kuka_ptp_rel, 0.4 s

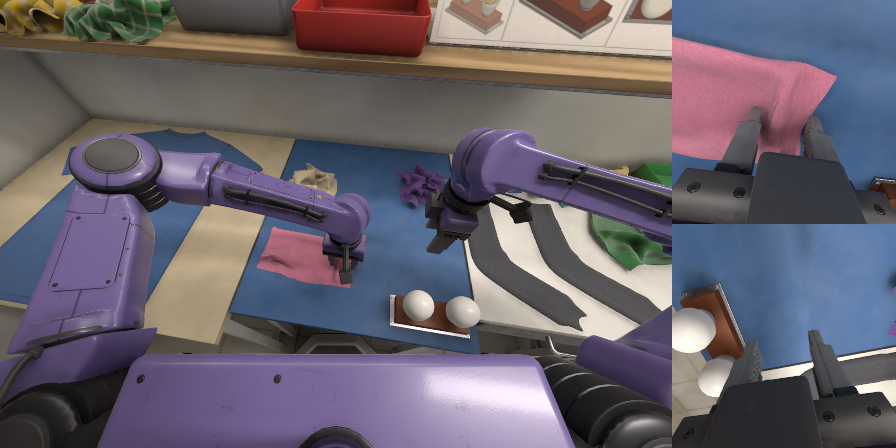R joints 116 68 79 135 -37 -114 25, 355 -211 148, 0 0 -100, 98 -19 0, 50. L joints 103 16 70 113 -61 -84 108, 354 -20 13, 0 1 -100, -20 -98 -1, 45. Torso joints 622. Base. Head 0 57. Camera 119 -1 565, 54 0 -84, 0 -100 0

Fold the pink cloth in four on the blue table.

L: PTP_REL {A1 0.26, A2 0.57, A3 -0.27, A4 0.52, A5 -0.18, A6 0.06, A7 -0.18}
L: GRIP(37.7)
